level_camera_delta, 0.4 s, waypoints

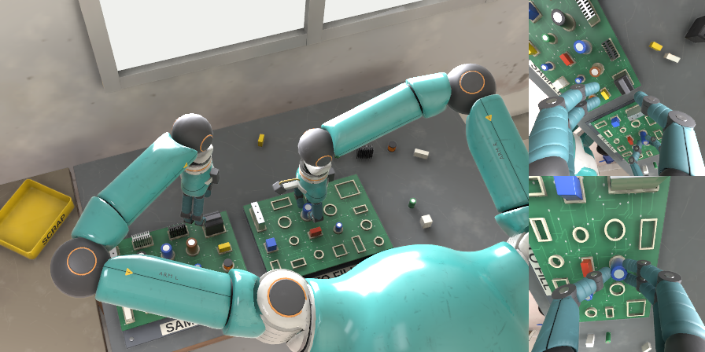R 104 1229 755, -1 100 4, -32 -4 95, 15, tips 0 -16 144, 12 16 146, -12 16 146. L -122 1148 713, 0 100 -1, 26 1 97, 48, tips 0 33 145, 12 -32 146, -12 -32 147. Base. Camera 1289, 0 83 56, 100 -1 0

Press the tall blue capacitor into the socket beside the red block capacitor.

R500491500499500500508t500496499i500504499m500504499 L453502499500533500503t500501500i500499500m500499500 B500500500
